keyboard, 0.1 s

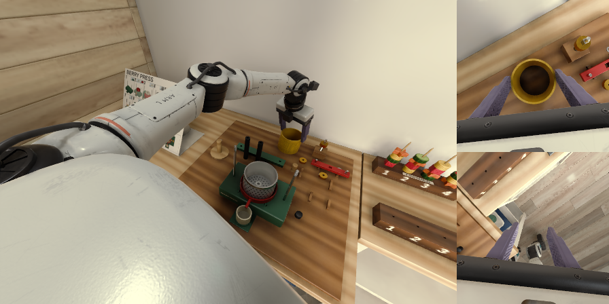R 496 344 9, 0 100 0, 24 0 -97, 60. L 281 453 571, 29 93 23, 62 0 -78, 93. Base. Head 46 45. Camera 549, 0 71 71, 100 0 0

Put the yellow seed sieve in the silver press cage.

L> a1 r6 s2 e1 x6
